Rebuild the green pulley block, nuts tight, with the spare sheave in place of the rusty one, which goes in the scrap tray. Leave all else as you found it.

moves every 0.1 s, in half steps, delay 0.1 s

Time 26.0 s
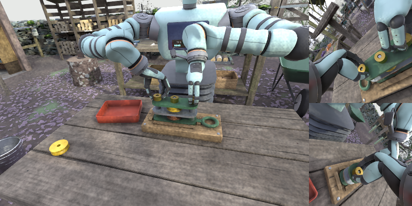C530 R498564370500600500598500519022t513523604i519557605m503558605e432526420 L527564362501600500518500598023t514478605i519443605m503443605e604528368

R503498503498608499500t501499500i500503500m500503500 L503498503502610501500t499502500i500498500m500497500e568562531
R502496504498608499500t501498500i500504500m500503500 L503496503499612502500t499504500i500497500m500496500
R502496501498608499500t501498500i500502500m500502500e486476514 L503496500500610503500m500499500
R503496500498608499500t500497500 L501496498500610503500
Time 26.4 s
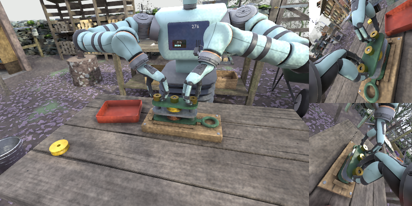C530 R498564370499600500583501444027t513521604i519560605m503561605e423521429 L527564362502600500582498557028t513480604i519440605m503439605e617540374

R501498498498610499500i499500500 L501496498500610503500t500502500e485516503
R501496498498610499500t499501500i499498500m500498500 L501496498500608503500t500498501i499503500m500502501
R500496500498610499500t499504500m501500500 L500496500502608501500t500497500m501500500
R500496500499606502500t500511498i499494499m501497500 L500496503502606501500t501490499i499507499m500502500
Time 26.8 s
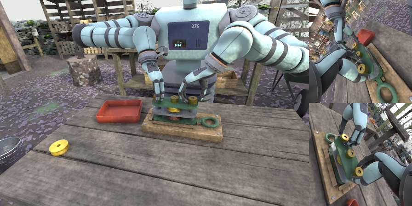C530 R499564370500600500515500401030t513518604i518561605m503561605e427516424 L527564362501600500597499477031t513482604i518439605m503439605e615542374

R500496500499586502500t500503500i500496500m500496500 L500496503500586503500t500496500i500504500m500504500
R500496500499556502500t500498500 L500496503499556502500t500495499i500504499m500502500
R499494502500510503500t501500500i500501500m500501500 L500496503500508500500t500486496i500509498m500504499
R500496503502466501500t502511497i499495498m500499499 L499496504500462497500t501477491i499515495m500506497
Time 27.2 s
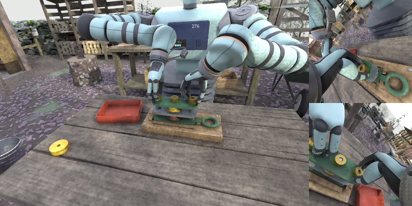C530 R499564370501600499453499412024t512521604i518557605m503558605e439508414 L527564361499600500564500423023t514478605i518443605m503442605e604538371

R500498503502428501500t502521493i499488496m500495498 L499496504498426499500t501476491i499516495m500507497e545524515
R499498504502402501500t503526491i499484495m500492498 L497496503500402500500t502476491i499517494m500508497
R496496505500392500500t502524491 L497496503500394500500m501508498
R497496503500390500500i500484495m501493498 L499496502499392502500t502478492i499515495m501507498e542500512
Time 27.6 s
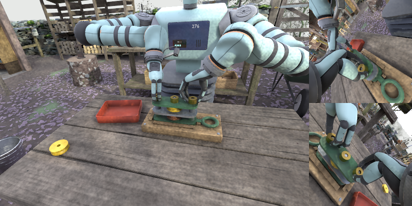C530 R499564370500600501500501400020t514524603i517556604m503557604e429516422 L528564362501600500593499463020t513476604i518444605m503443604e613542373

R497498500500390500500m501492497 L499496502499390502500t502480493i499514495m501506498
R497498500498390499500t500521492 L500496500500390500500t502483494i499512496m500505498
R497496500500390497500t500519493i499486496m500493498 L500496500500392500500t503485495i499510497m500505499e478480486
R498496499501390498500t499518494i498488496m500494498 L500496500500392500500t503486496m500505499
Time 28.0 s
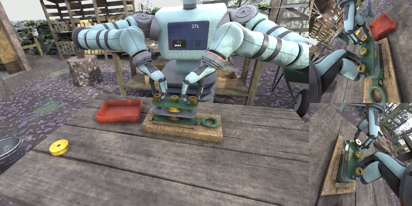C530 R499564371499600500574501433019t514525604i519556605m504557605e423521430 L527564362501600500590499544020t512476604i518444605m503442605e619539374

R500498497500390500500t499516495i498489497 L501496498500390500500t502487497
R501496498500394500500t498515495m501495498 L501496498499394502500
R501496498501414498500t498514496i499490497 L501496498499414502500t501488496i499510497
R503496500501440498500 L503496500500438500500i499509498m501504499
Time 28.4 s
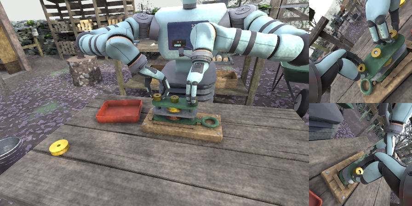C530 R498564370499600499600501509020t515525604i518556605m503557605e430525422 L527564362500600500529500596021t514476604i518443605m503443605e606530369

R504496501502468501500t497514496m500496499 L503496500500468500500t501489497i499508498m500503499
L504496501500490500500
L504496501t501486496i499508498m500503499
Lt500486496
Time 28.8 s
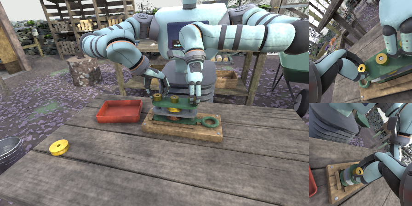C530 R498564370500600500593500536020t514524604i518556605m503557605e435525417 L527564362500600500501500600021t514477604i518444605m503443605e599522367

R503496500500502500500t499511497i499493498m500497499 L504496501502504501500t500490497i500507498m500502499
R506498500500522500500t500504499i500498499m500499499 L503496503502522501500t500497500i500502500m500501500
R506498500500546500500t500499500i500501500m500501500 L503498503500546500500t500501500i500499500m500499500e538560511
R503496500500574500500t500499500 L503498503502574501500t500502500i500499500m500499500
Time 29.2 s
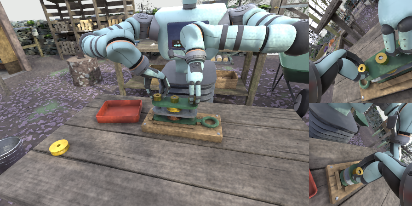C530 R498564370500600500596500530021t513523604i518556605m503558605e434525419 L527564362501600500508500600021t514477604i518443605m503443605e601524367

R503498500500598500500t500498500i500502500m500502500 L503498503502596501500t500502500i500498500m500498500
R503498503498608499500t500498500i500502500m500503500 L503496503499608502500t500503500i500498500m500497500
R502496504498608499500t501498500i500503500 L503496503499610502500t500503500i500497500m500497500
R502496504498608499500i500502500m500501500 L502496501500608503500
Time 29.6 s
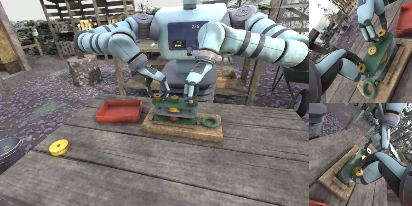C530 R498564370499600500593501462026t513520604i518559605m503560605e424522428 L527564362501600501568499573026t514479604i518441606m503441605e615538372

R502498501498610499500t500497500 L503498500500608503500e511522512
R501496498498610499500 L501498498500608503500t499502500
R503496497498610499500t499501500i499498500m500498500 L501498498502608501500t498498500i500503500m501503500
R501496498500610500500t500504499i499499500m501500500 L502496501502608501500t499495500m501501500
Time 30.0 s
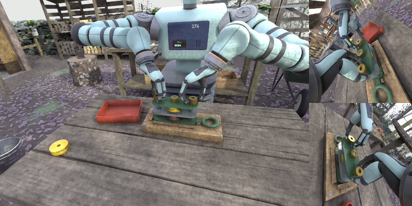C530 R499564370500600500535500406030t513518604i518561605m503561605e424515427 L527564362501600500600499499031t514482604i518438606m503439605e618542375

R500496500499606502500t500512498i499495499m500498500 L500494503500604503500t500488498i499508498m500503499e435490481
R500494500497586503500t500504500i500497500m500497500 L500496503499584502500t500496500i500504500m500504500
R500494500499556502500t500497501i500497501m500496501 L500496503500556500500t500495499i500505499m500502500
R499496502499510502500t500499500i500501500m500501500 L499496504500510500500t500486496i500511498m500505499
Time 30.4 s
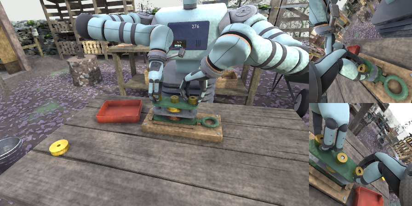C530 R499564370500600500461500408024t512523604i518558605m503559605e437507415 L528564361500600500572501431023t514477604i518442605m503441605e606539371

R499496502502466501500t501511497i500496499m500499499 L499498504498464499500t501476490i499516494m500507497
R499498504502428501500t502521494i499489497m500495498 L499496504498426499500t501477491i499515495
R499498504500402500500t502523492i499487496m500493498 L497496503498402499500m500508498e555518518
R497496503500392500500t502523491i499485495 L499496502500394500500t502479493
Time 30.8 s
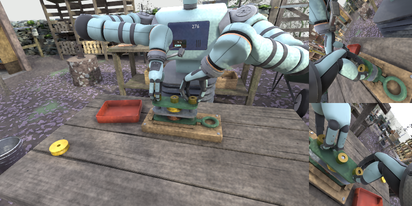C530 R499564370500600500480500402022t513524604i518557605m503558604e433511418 L528564362500600500585500447020t513476604i518444605m503443605e610540372

R496498502500390500500i500485495m501493498 L499496502500392500500t502480493i499513496m501507498
R497498500500390500500t501523491i500483494m501491497 L499496502500392500500t501483495i499512497m501506498e523490504
R498496499500390500500t500522492e490526515 L500496500499392502500t501486495i499510497m501505498
R498496499500390500500t500521492i499484495 L500498500499392502500t501488497i499508498m500504499
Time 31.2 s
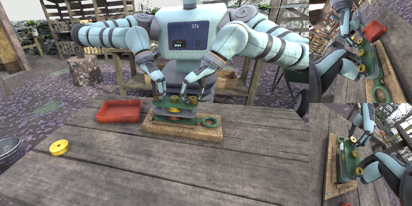C530 R499564371499600501559501419020t514525604i518557605m504558605e423517429 L527564362501600500597499526020t513476604i518444605m503443605e619540374

R498498499501390498500t500520493i499486496m500493498 L500498500500392500500t501490498i499507498
R500498500501390498500t499518494i500488497 L501496498502392501500t501491498
R500496500501394498500t499516495m500494498 L501496498500396500500
R503496500501414498500t499515495i500489497 L501496498500414500500t500491498m501504499
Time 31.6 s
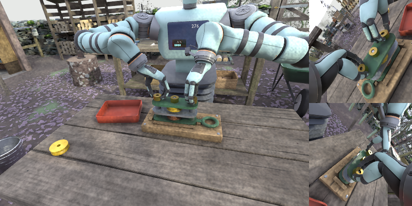C530 R498564370499600500599501489020t514525604i517557605m503558605e427523425 L527564362500600500547500588021t513476604i518443605m503442605e611533370

R503496500500442500500t499511497i499492498m500496499 L503496500499442502500t500494498i499505499m501502499
R504496501500488500500t500504499i499498500m500499500 L504496501500490500500t500497500i500501500m500501500
R504498501500534500500t501500500i500501500m500501500 L503496503500536500500t500499500i500499500m499499500e529546509
R504498501500574500500t500499500i500502500m500502500 L503498503502572501500t500501500i500498500m499498500
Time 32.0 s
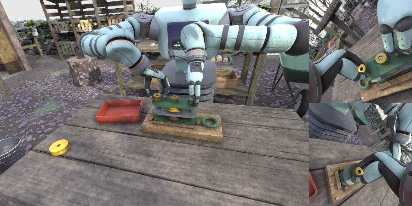C530 R498564370500600500596500529021t514524604i518557605m503558605e433524419 L527564361500600500509500600022t514478604i518444605m504443605e602524367

R503498500500598500500t500499500i500502500m500502500 L505498504502596501500i500498500m500497500
R503496503500606500500t500499500i500503500m500503500 L503496503499608502500t499502500i500497500m500497500
R503496503498608499500t501498500i500503500m500503500 L503496503499610502500t499504500i500497500m500497500
R503496503498608499500t501498499i500502500m500501500 L503496500499608502500e533532520
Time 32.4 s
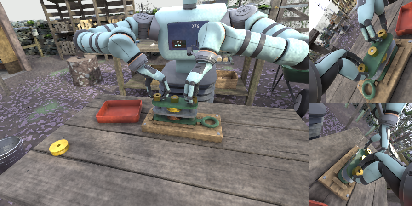C530 R498564370499600500593501463026t513521604i518559605m503560605e424521428 L527564362501600501568499573026t514479605i518441606m503440605e615537372

R502496501498610499500i500500499 L501498498500608503500
R501498498498610499500t500497500i500499500 L500498500502608501500m501500500
R500496497498610499500t499501500i500498500m500498500 L503496500502608501500t499497500i500504500m501503500
R498496499500610500500i500499500m500499500 L502496501500608503500t500494499i500503499m501502499
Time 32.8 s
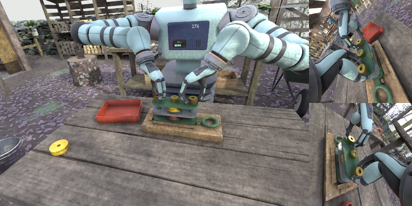C530 R499564370500600501535501406029t514519604i518561605m503561605e425514427 L527564362501600500600499499032t513482605i518438606m503438605e618541374

R500496500499606502500t500510498i499495499m500497499 L500496503500604503500t500487497i499507498m500503499
R500496500497586503500t499503500i500496500m500496500 L500496503499584502500t500497500i500504500m500504500e439488485
R500494500497558503500t499499501 L500496503500556500500t500495499i500504500m500502500
R500494500500510503500t501503500i500499500m501500500 L499496504498510499500t500486496i500510498m500504499
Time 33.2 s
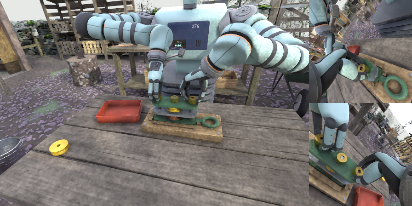C530 R499564370500600500461500408024t513522604i518558605m503558604e437507415 L528564361499600500572501431023t514477604i517442605m503441605e607539371

R500496503502464501500t502515496i499493498m500498499 L497496503498464499500t501475491i499515495m500507498
R499498504501428498500t502518494i499491497m500497498 L499496504498426499500i499515495m500507498
R499498504500404500500t500513496i500493498 L497496503500402500500t502475491i499516495m500508498
R497498503500392500500t500514496i500491498m500495499 L499496502500394500500t502477491i499515495e554510517
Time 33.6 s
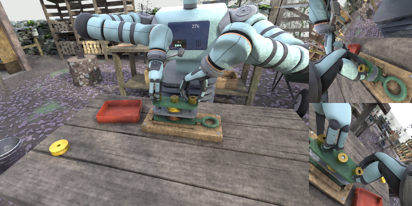C530 R499564370500600500480500402021t514523604i517557605m503558604e433510418 L528564362501600500585499447020t513476604i518444605m503443605e610540372

R497498500500390500500t500516495i500488496m501494498 L499496502500392500500t502479493i499513496m501507498
R499498502500390500500t500518494i499487496m501493498 L497498500500392500500t502482494i499511497m501506498
R499498502500390500500t500521492i499485495m501493497 L500498500499394502500t501485495i499509497m501505498e500486494
R497498500501390498500 L500496500499392502500t501488497i500507498m500504499
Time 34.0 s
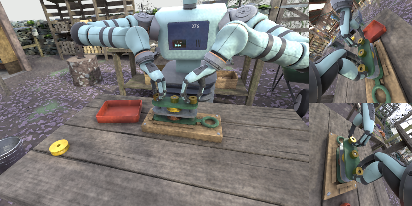C530 R499564370499600500559501419021t513524604i518557605m504558604e423516429 L527564362501600500597499526020t513476604i518444605m503443605e620539374

R498496499501390498500t501523492i500484495m500490497 L500496500500390500500t501491498i500507499m500503499
R498496499501390498500 L501498498502390501500i499507498
R500496500501394498500 L501498498502396501500t501490497i499508498m500504498
R503496500501414498500t500521492m500491497 L501496498500416500500t500491497i499507498m500504499
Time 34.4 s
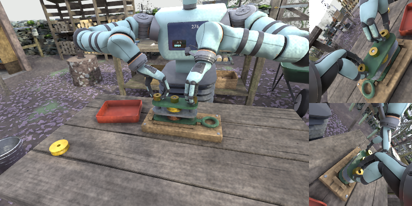C530 R498564370499600500599501489020t513525604i518557605m503558605e427522425 L527564362500600501546499589021t513476604i519443605m503442605e611532370

R503496500500442500500t500515495i499489497m500493498 L503496500497444500500t500493498i499505499m500502499e451458490
R503496503500490500500t500506498i500496499m500498499 L504496501497490500500t500497500i500501500m500501500
R504496501500536500500t500499500i500501500m500501500 L503496503500534500500t500499500i500499500m500499500
R504498501500572500500i500502500m500502500 L503498503503572500500t500501500i500498500m500498500
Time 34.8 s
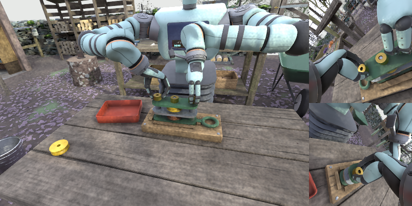C530 R498564370500600500596500529021t513524604i518557605m503557605e433523419 L527564361500600499509501600022t514478604i518444605m503443605e602523367

R503498503500598500500t501499500i500502500m500502500 L503498503502596501500i500498500m500497500
R503496503500608500500t501499500i500503500m500503500 L503496503500606503500t499502500i500497500m500497500
R503496503498608499500t501498500i500503500 L503496503499610502500t499503500i500496500m500496500e555546528
R502496501498608499500i500502500m500501500 L503496500499610502500t499503500i500497500m500499500
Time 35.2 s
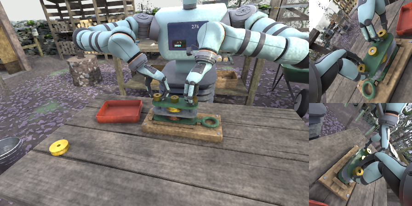C530 R498564370499600500593501462026t513521604i518559605m503560605e424519428 L527564362501600501568499574026t514479605i518441605m503440605e615535372

R503496500498608499500i500499500 L501498498500608503500t499503500i500499500
R501498498498610499500t500497500i500499500 L501498498502608504500
R500498497498610499500t499500500i499498500m500498500 L501496498500608503500t499498500i500503500m500502500e465510494
R500496497500610500500t499503500m501500500 L502496501499608502500t500495499m501500500
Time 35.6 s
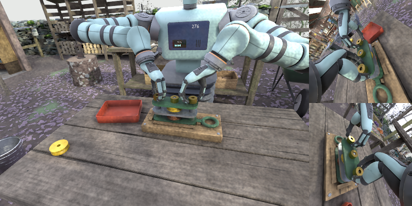C530 R499564370500600500535501406028t513520604i518560605m503561605e425512427 L527564362501600500600499499031t513482605i518438605m503439605e618540374

R500494500499606502500t500511498i499495499m501498500 L500496503500604500500t501488498i499507499m500503500
R500496500497586503500t500503500i500497500m500496500 L500496503500584500500t500496500i500504500m500504500
R500496500499562502500t500498500i500499500 L500494503500558500500t500502500i500504500
R500494500499532502500t501501500m500501500 L500496503500530500500t499497499i500503499m500501500
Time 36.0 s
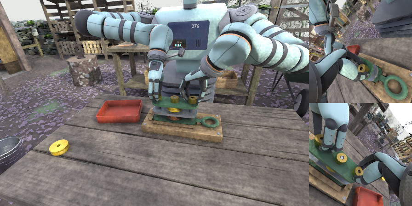C530 R499564370500600499456500410024t512522604i518558605m504558605e440503414 L528564361500600500569500428023t514478604i518442605m503442605e605537370

R499496502500510503500t502512497i500494498m500499499 Lt500485496i499509498m500503499
R500496503502502501500t503521494i499488497m500496498 L500496503t501475491i499514495m501505498
Rt502519495i500490498 Lt501474491i499515495m501506498
R499496502500496500500t502521493i499487496 L499496502500496500500i500516495m501507498
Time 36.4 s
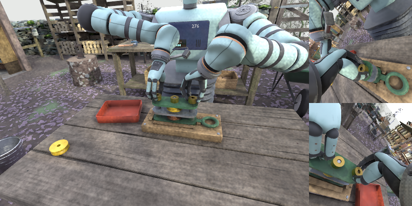C530 R499564370500600500448500415022t513523604i518557605m503557604e442502413 L528564361500600500563500422021t514476604i517444605m503443605e604537370

R499496502500478500500t503523492i499486496m501495499 L497496503500478500500t501477492
R499498502500454500500t503523491i499485495 L499496504498456499500t501480493i499514496
R499498502500426500500i500486495 L497496503498426499500t501483494i499511497m500506498e545522515
R499498502500402500500t503521493i500487496 L497498503500404500500t502486496i499508498m500504499
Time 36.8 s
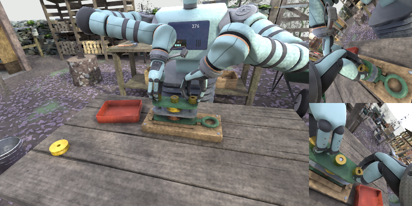C530 R499564370500600500464500407020t512524604i517556605m503556604e437505415 L528564362500600500575500434020t513476604i519445605m504442605e608538371

R499498502500392500500t502519493i500488496m500496498 L499498502500396500500t501489497i499506498m500503499
R499498502500388500500t502517494i499489496 L500498500500394500500t501491498i499505499m500502500
R499498502500388500500t502516495i499490497m500497499 L500498500499392502500t501492498i499504499e523492504
R499498502500390500500 L500498500499392502500
